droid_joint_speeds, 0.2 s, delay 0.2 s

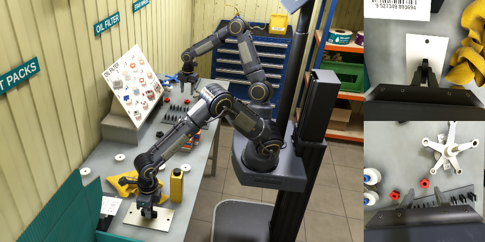R joints 18 26 -2 93 -22 55 -81, 458 -385 82, 0 0 -100, -96 29 0, 52. L joints 17 39 -25 79 -1 53 -38, 471 492 26, 0 0 -100, -6 -100 0, 14. Torso joints 511. Base. Camera 244 1238 918, 12 -83 -54, -99 -16 2

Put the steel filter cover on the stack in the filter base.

[0.00, -0.01, 0.00, 0.01, 0.00, -0.01, 0.00, 0.53, -0.10, -0.20, -0.03, -0.06, -0.06, 0.26, 0.04, 1.00, 0.001, 0.000, 0.000, 0.00]
